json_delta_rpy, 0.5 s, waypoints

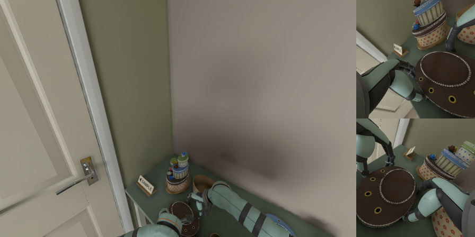R 532 31 18, -18 19 -97, 71 70 0, 60, tips 11 3 104, 16 76 105, 3 75 105. L 463 125 18, 18 -18 -97, -71 -71 0, 53, tips 10 -7 105, 19 -76 105, 5 -69 104. Base. Head 11 14. Camera 148 18 623, 92 18 -34, 19 -98 -2

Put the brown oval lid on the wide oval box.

{"right": {"position": {"x": 3.9, "y": -1.0, "z": 54.8}, "rotation": {"roll": -0.5, "pitch": -0.4, "yaw": 0.0}, "grip": 0.74, "thumb": {"thumb_x": 4.1, "thumb_y": 1.0, "thumb_z": 1.0}, "index": {"index_x": 3.1, "index_y": 0.1, "index_z": 1.0}, "middle": {"middle_x": 0.0, "middle_y": 0.2, "middle_z": 0.0}}, "left": {"position": {"x": 6.9, "y": -4.3, "z": 55.5}, "rotation": {"roll": -0.1, "pitch": -0.1, "yaw": -0.1}, "thumb": {"thumb_x": 2.7, "thumb_y": 0.4, "thumb_z": -0.2}, "index": {"index_x": 1.0, "index_y": 5.0, "index_z": 0.0}, "middle": {"middle_x": 0.0, "middle_y": -3.0, "middle_z": 0.8}}, "base": {"forward": 0.3, "left": 0.1, "turn_left": 0.0}}
